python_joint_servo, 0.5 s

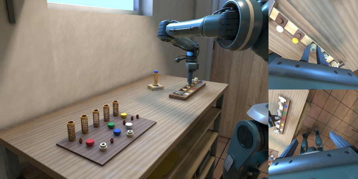R joints 116 35 -86 103 -65 103 -109, 399 -121 377, 0 0 -100, 0 -100 0, 110. L joints 85 36 -105 84 -92 72 -52, 514 191 65, 0 -1 -100, 98 -18 1, 22. Torso joints 478. Base. Camera -690 648 392, 95 -9 -29, -10 -100 0
right.servo_j([2.017, 0.610, -1.499, 1.791, -1.133, 1.798, -1.894])
right.gripper.move(0.110)
left.servo_j([1.487, 0.627, -1.830, 1.466, -1.606, 1.249, -0.900])
left.gripper.move(0.022)
torso.move(0.478)
base.move(0.000, 0.000, 0.000)

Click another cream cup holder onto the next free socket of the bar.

right.servo_j([2.016, 0.610, -1.500, 1.793, -1.134, 1.796, -1.893])
left.servo_j([1.508, 0.639, -1.822, 1.486, -1.595, 1.271, -0.897])
left.gripper.move(0.030)
